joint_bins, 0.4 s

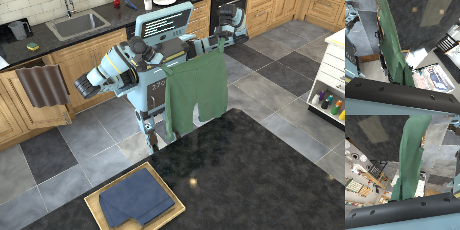R joints 142 51 -77 113 -57 78 -22, 333 -125 1422, 38 54 -75, -89 0 -45, 3. L joints 121 56 -51 111 -61 94 -28, 337 204 1421, 37 -56 -74, 89 -2 45, 3. Torso joints 511. Base. Camera 1294 -764 2229, -60 40 -69, 59 81 -4

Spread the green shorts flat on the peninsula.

144 129 136 136 147 137 147 8 145 133 133 138 150 136 148 1 127 128 128 128
